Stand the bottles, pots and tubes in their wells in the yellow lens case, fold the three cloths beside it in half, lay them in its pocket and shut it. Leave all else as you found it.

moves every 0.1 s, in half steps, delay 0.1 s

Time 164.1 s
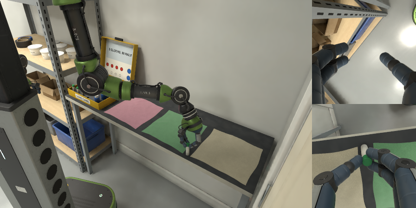C534 R541665420500600500421500562004t500490645i512512647m488512647e442595434 L331661508503588548494548412050t500534645i512468647m488468647e323583414

R498496499
R498490499
R498482499
R499472502
R499462502
R497452501
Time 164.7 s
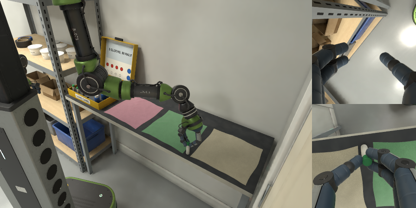C534 R541663420500600500421500562004t500490645i512511647m488512647e442595435 L331661508503588548494548412050t500534645i512468647m488468647e323583414

R497444503500498500500
R493442510
R488446525500494500500
R482452540500490500500
R474460561500486500500
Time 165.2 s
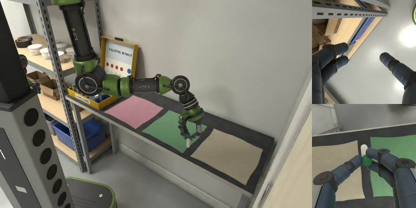C534 R541652422500600500420500561004t500490645i512511647m488512647e440595435 L331661508503588548494548412050t500534645i512468647m488468647e323583414

R466468579500482500500
R459478600500478500500
R451486612500474500500
R450488620502472501500
R448490624502470501500
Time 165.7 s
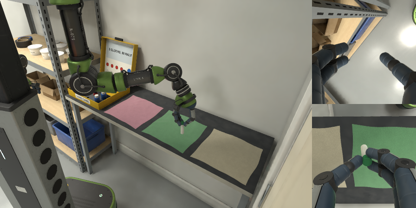C534 R534646438500600499413501550004t500490645i512511647m488512647e433595435 L331661508503588548494548412050t500534645i512468647m488468647e323583414

R447490625502470501500
R447492625502470501500
R445492625502470501500
R444492624502470501500
R439492619502470501500
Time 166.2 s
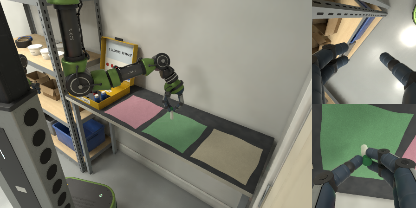C534 R523644463500600499405500531004t500490645i512511647m488511647e429595432 L331661508503588548494548412050t500534645i512468647m488468647e323583414

R433492617502470501500
R424492608502470501500
R414492602502470501500
R405494593502470501500
R397494587502470501500
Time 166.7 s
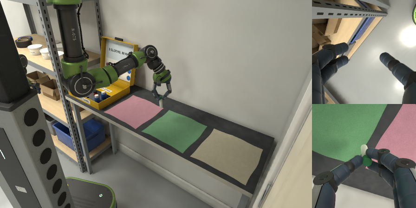C534 R510643486501600499401501510004t500490645i512511647m488511647e429595430 L331661508503588548494548412050t500534645i512468647m488468647e323583414

R393496581502470501500
R389496579501470503500
R387496578501468503500
R387494578501468503500
R387494578502470501500
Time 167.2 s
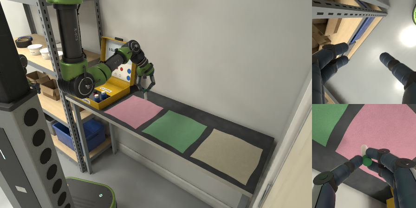C534 R488642503501600499401501489004t500490645i512511647m488511647e429595426 L331661508503588548494548412050t500534645i512468647m488468647e323583414

R386494578502470501500
R384496572501470503500
R382496565501470503500
R378498554501472503500
R375498547501474503500t500506498i500493497
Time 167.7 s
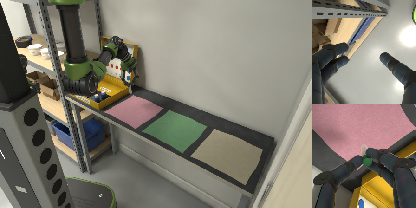C534 R465641518501600500405501468004t500490645i512511647m488511647e433595428 L331661508503588548494548412050t500534645i512468647m488468647e323583414

R371500538500474504500
R368502530500476504500
R365502522500476504500
R364504519498476504500
R363502517498476505500
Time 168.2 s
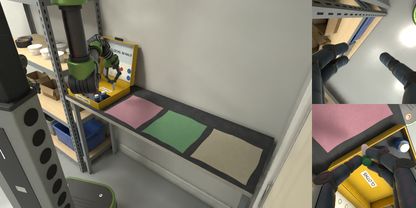C534 R439641526500600500412500452004t500490646i512511647m488511646e434595432 L331661508503588548494548412050t500534645i512468647m488468647e323583414

R365504517498478505500
R372506516498478504500
R381508514498480504500
R400512512498482504500
R419518509498486504500
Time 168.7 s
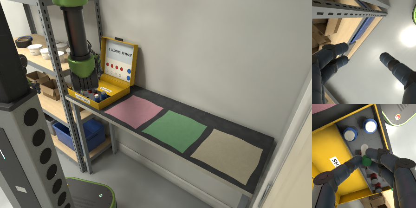C534 R412642529498600498421497439004t500490646i512511647m488511646e432595440 L331661508503588548494548412050t500534645i512468647m488468647e323583414

R443526505499490502500
R461530504501494503500t500504499i500495498m500496499
R479534502
R491538500t500505498
R498538499
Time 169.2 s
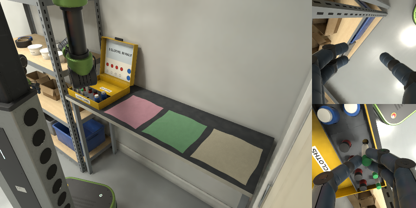C534 R400648530497600497426496433005t500489646i512511647m488511647e429595444 L331661508503588548494548412050t500534645i512468647m488468647e323583414

R501536498
R501530498
R501524498
R501518498
R501512498
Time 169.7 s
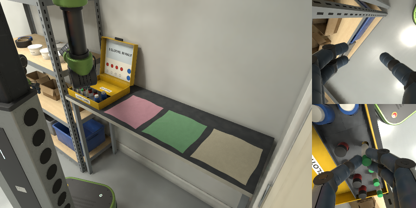C534 R400654530497600497426496433004t500490646i512511647m488511647e429595444 L331661508503588548494548412050t500534645i512468647m488468647e323583414

hold
hold
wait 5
R502500496
hold
hold
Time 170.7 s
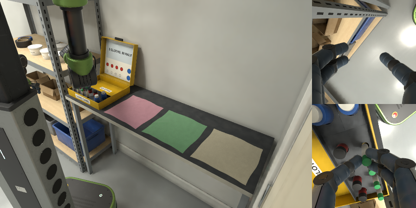C534 R400656530497600497426496433004t500490646i512511647m488511647e429595444 L331661508503588548494548412050t500534645i512468647m488468647e323583414

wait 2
R499500497502500501500
R499502497503500503500
R499504497
R501506498
R501508498
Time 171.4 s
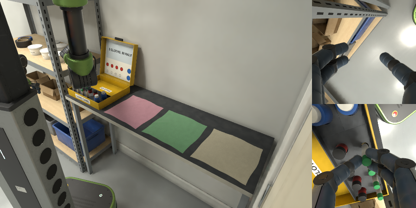C534 R400657530496600498426496433004t500490646i512511647m488511647e430595443 L331661508503588548494548412050t500534645i512468647m488468647e323583414

R501512498
R499514497
R499514497
R501514498
R501514498
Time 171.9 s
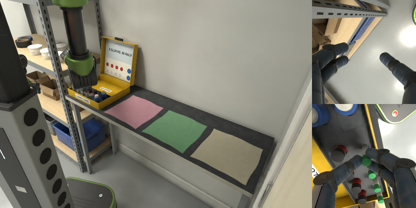C534 R400659530495600499426496433004t500490646i512511647m488511647e430595443 L331661508503588548494548412050t500534645i512468647m488468647e323583414

R501514498
R501514498
R501514498
R501514498
R500510500
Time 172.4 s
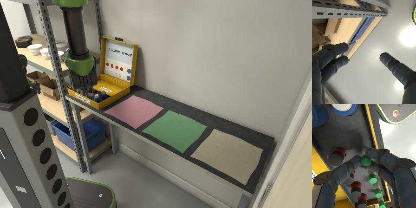C534 R400662530495600498426495433004t500490646i512511647m488511647e430595443 L331661508503588548494548412050t500534645i512468647m488468647e323583414

hold
hold
Rt500506498m500495497
R501500498i500494498m500494497
hold
hold
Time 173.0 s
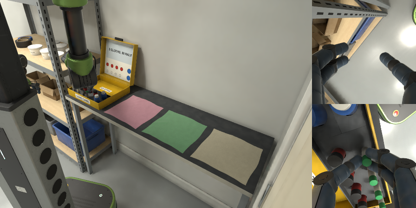C534 R400663530495600499426496433004t500490646i512511647m488511646e429595444 L331661508503588548494548412050t500534645i512468647m488468647e323583414

Rm500495498
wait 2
Rt500505498i500495498m500496498
Rt500502499i500498499m500498499
Rt500499500i500501500m500501500
Rt500498500i500502500m500502500
Rt500497500i500503500m500503500
Rt500496500i500504500m500504500
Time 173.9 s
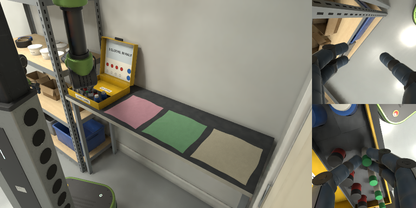C534 R400663530495600499426496433008t500488646i512513647m488513646e430595443 L331661508503588548494548412050t500534645i512468647m488468647e323583414

Rt500488500i500512500m500512500
Rt500481500i500518500m500519500
R501498498t500483499i500516500
hold
hold
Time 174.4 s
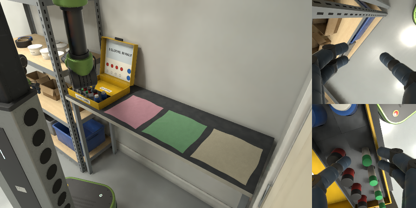C534 R400663530495600499426496433045t500469646i512530647m488531646e430595443 L331661508503588548494548412050t500534645i512468647m488468647e323583414

Rt500498500
hold
R500498500t500498501
R500496500
R500492500
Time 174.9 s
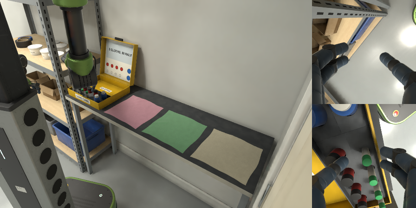C534 R400663530495600499426496433050t500466646i512533647m488533646e430595443 L331661508503588548494548412050t500534645i512468647m488468647e323583414

R501486498
R501476498
R501466498
R501458498502502501500t500501500
R502454501501504503500
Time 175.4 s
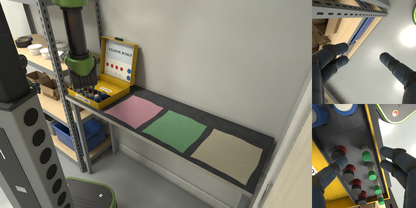C534 R400659530495600499426496433051t500465646i512533647m488533646e430595443 L331661508503588548494548412050t500534645i512468647m488468647e323583414

R503458503502510505500
R503464508503514508500
R503472512504520511500
R504478515504526515500
R507484519505532518500
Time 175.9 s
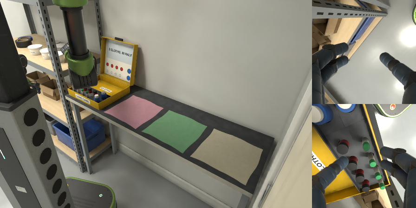C534 R400651532490600501420493440050t500466646i512533647m488533646e430595443 L331661508503588548494548412050t500534645i512468647m488468647e323583414

R509486519507538519500
R510488522507540519500
R512488521507540519500
R513488524507540519500 L503498499
R518488524507540519500 L506496501
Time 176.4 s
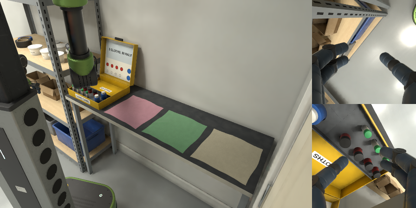C534 R402649536479597510409484462050t500466646i512533647m488533646e430595444 L331661508503588548494548412050t500534645i512468647m488468647e323583414

R518488524507540519500 L514492504
R521488523507540519500 L522490510500502500500
R521488521505540518500 L532484512
R524490520505542518500 L539482516
R524490520505540518500 L546478519500504500500
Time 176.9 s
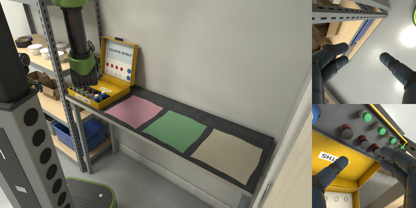C534 R405646541471593521405473488050t500466646i512533647m488533646e431595445 L334659510503588548494548412050t500534645i512468647m488468647e319583416

R527490519506540516500 L551474523
R527490517504540515500 L555472523500504500500
R531490514504542515500 L557472524501504498500
R534492513504542515500 L555474523
R534492511504542515500 L555474523500504500500
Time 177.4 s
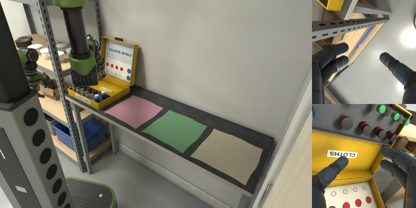C534 R411645546468589533409462514050t500466646i512533647m488533646e432595446 L345654515504588548491548413050t500534645i512468647m488468647e312586423

R535494509502542514500 L555472523500504500500
R536494508503542512500 L557472524500504500500
R538496504501542512500 L557474524501504498500
R539496502501540512500 L557478524501504498500
R539498500501540512500 L557484524500504500500
